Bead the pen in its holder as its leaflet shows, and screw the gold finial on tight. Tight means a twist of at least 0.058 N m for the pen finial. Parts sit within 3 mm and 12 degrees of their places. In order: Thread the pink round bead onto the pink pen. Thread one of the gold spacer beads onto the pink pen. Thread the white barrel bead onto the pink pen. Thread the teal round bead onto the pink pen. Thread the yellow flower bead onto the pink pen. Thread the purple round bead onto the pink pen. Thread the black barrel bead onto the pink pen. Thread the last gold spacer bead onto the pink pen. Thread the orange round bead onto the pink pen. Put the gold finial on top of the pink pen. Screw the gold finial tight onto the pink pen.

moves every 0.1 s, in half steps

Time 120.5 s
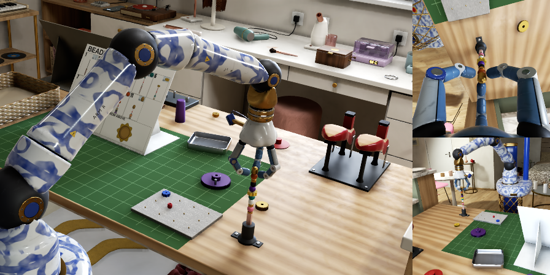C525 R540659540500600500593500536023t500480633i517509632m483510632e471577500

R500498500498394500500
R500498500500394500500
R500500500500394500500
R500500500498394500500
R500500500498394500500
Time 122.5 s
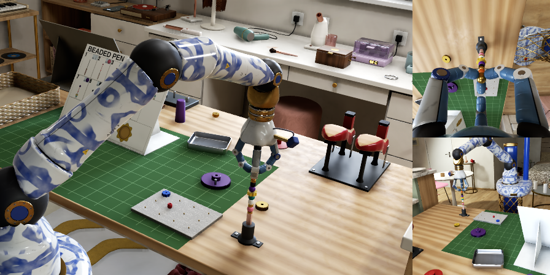C525 R540658540500600500408500460013t500486633i513507633m487507633e482577486

R500500500500502500500t500508494i489493491m512493491
R500500500500512500500t500510493i486492489m515492489
R500500500500528500500m514492490
R500500500500560500500i487493490m513492490
R500500500500590500500
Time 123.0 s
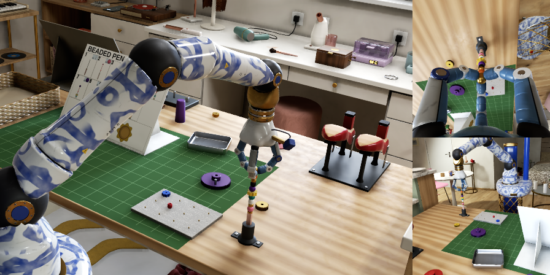C525 R540659540500600500401500483010t500487631i512506631m489507631e482577487

R498500500500604500500
R500500500502606500500
R500500500502606500500
R500500500500606502500
R500500500500606502500
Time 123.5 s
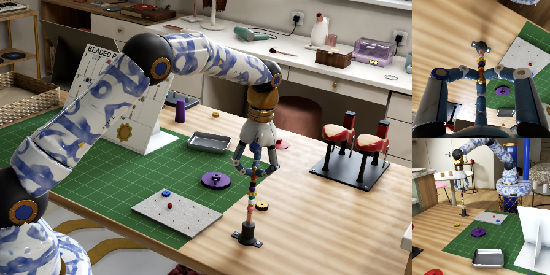C525 R540659540500600500432500573010t500487631i512506631m489507631e478576491

R500500500500606500500
R500498500500606500500
R500500502500606500500
R500500500502606500500
R500500500502606500500
